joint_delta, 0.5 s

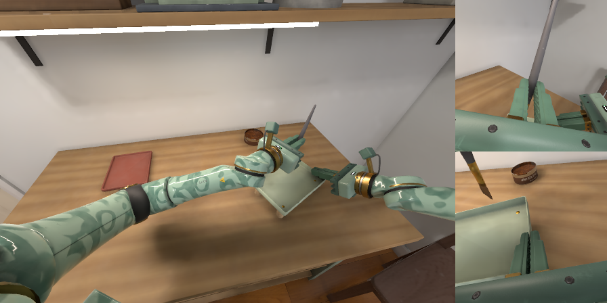R joints 103 43 -127 91 44 12 -142, 620 -131 64, 50 73 -47, 82 -57 -1, 2. L joints 54 17 -60 103 0 -49 -112, 619 -44 174, 85 -51 -9, -52 -86 -1, 10. Torso joints 257. Base. Head 19 43. Camera 178 27 497, 69 24 -68, 32 -95 0

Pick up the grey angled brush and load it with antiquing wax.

R504497494498500501505498 L441482474486397559518491 B500500500
